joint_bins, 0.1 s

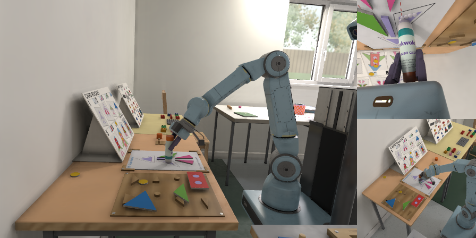R joints 23 9 22 122 22 20 -52, 535 12 70, 56 17 -81, -35 93 -4, 28. Torso joints 253. Base. Camera 570 870 349, -7 -98 -19, -100 6 6

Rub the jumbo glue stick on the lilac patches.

125 126 126 130 125 126 133 0 128 128 128 128
